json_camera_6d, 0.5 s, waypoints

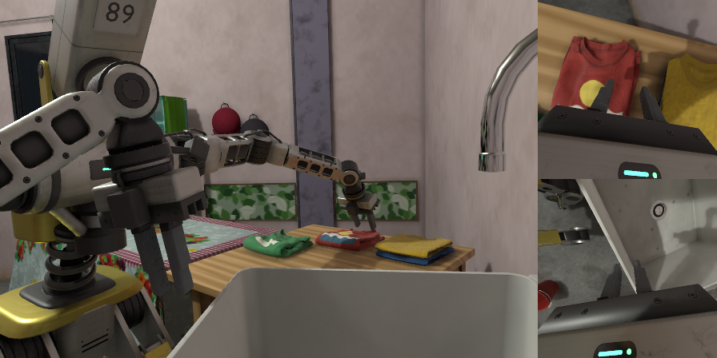R -108 114 484, 21 97 15, 90 -13 -41, 22. L 308 145 1395, 35 78 52, 74 11 -66, 46. Base. Camera 400, -5 -99 -12
{"right": {"position": [-0.108, 0.114, 0.484], "rotation": [0.377, -0.220, 0.900, 0.902, -0.134, -0.411], "gripper": 0.022}, "left": {"position": [0.308, 0.145, 1.395], "rotation": [0.574, -0.617, 0.539, 0.740, 0.109, -0.664], "gripper": 0.046}, "base": [0.000, 0.000, 0.000]}

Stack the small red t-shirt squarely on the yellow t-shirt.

{"right": {"position": [-0.108, 0.114, 0.484], "rotation": [0.377, -0.220, 0.900, 0.902, -0.134, -0.411], "gripper": 0.022}, "left": {"position": [0.313, 0.184, 1.400], "rotation": [0.575, -0.616, 0.538, 0.740, 0.109, -0.664], "gripper": 0.046}, "base": [0.000, 0.000, 0.000]}
